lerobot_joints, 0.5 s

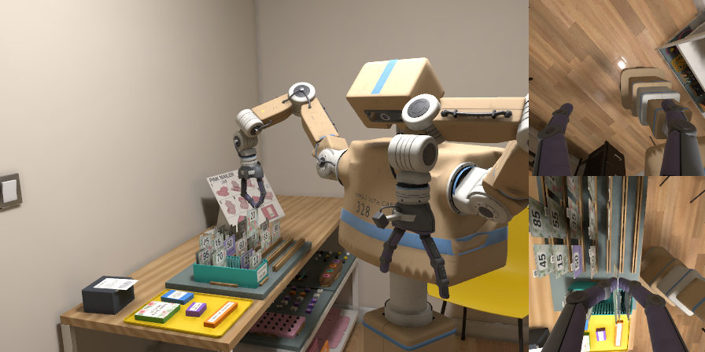R joints 17 136 -36 112 -66 36 -33, 150 -590 251, -11 -1 -99, -62 78 6, 0, tips 0 -5 145, 0 6 146. L joints 144 46 -109 129 -83 40 -101, 287 291 295, 0 0 -100, 0 -100 0, 126, tips 0 75 146, 0 -74 147. Torso joints 480. Base. Camera 941 928 659, -47 -86 -18, -87 49 -5
{"right_j1.pos": 16.9, "right_j2.pos": 136.1, "right_j3.pos": -36.3, "right_j4.pos": 111.6, "right_j5.pos": -66.4, "right_j6.pos": 35.6, "right_j7.pos": -32.8, "right_grip.pos": 0, "right_thumb_x.pos": 0.0, "right_thumb_y.pos": -4.6, "right_thumb_z.pos": 144.9, "right_index_x.pos": 0.0, "right_index_y.pos": 6.2, "right_index_z.pos": 145.9, "left_j1.pos": 144.0, "left_j2.pos": 45.8, "left_j3.pos": -109.2, "left_j4.pos": 128.9, "left_j5.pos": -83.5, "left_j6.pos": 40.0, "left_j7.pos": -100.7, "left_grip.pos": 100, "left_thumb_x.pos": 0.0, "left_thumb_y.pos": 74.6, "left_thumb_z.pos": 146.0, "left_index_x.pos": 0.0, "left_index_y.pos": -74.0, "left_index_z.pos": 146.6, "t1.pos": 480.4, "forward.pos": 0.0, "left.pos": 0.0, "turn_left.pos": 0.0}

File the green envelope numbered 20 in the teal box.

{"right_j1.pos": 17.9, "right_j2.pos": 135.5, "right_j3.pos": -27.1, "right_j4.pos": 121.2, "right_j5.pos": -67.4, "right_j6.pos": 36.4, "right_j7.pos": -20.0, "right_grip.pos": 0, "right_thumb_x.pos": 0.0, "right_thumb_y.pos": 18.9, "right_thumb_z.pos": 130.1, "right_index_x.pos": 0.0, "right_index_y.pos": -28.0, "right_index_z.pos": 121.6, "left_j1.pos": 143.9, "left_j2.pos": 45.8, "left_j3.pos": -109.2, "left_j4.pos": 129.0, "left_j5.pos": -83.4, "left_j6.pos": 39.9, "left_j7.pos": -100.6, "left_grip.pos": 100, "left_thumb_x.pos": 0.0, "left_thumb_y.pos": 74.6, "left_thumb_z.pos": 146.0, "left_index_x.pos": 0.0, "left_index_y.pos": -74.0, "left_index_z.pos": 146.6, "t1.pos": 480.5, "forward.pos": 0.1, "left.pos": 0.2, "turn_left.pos": 0.0}
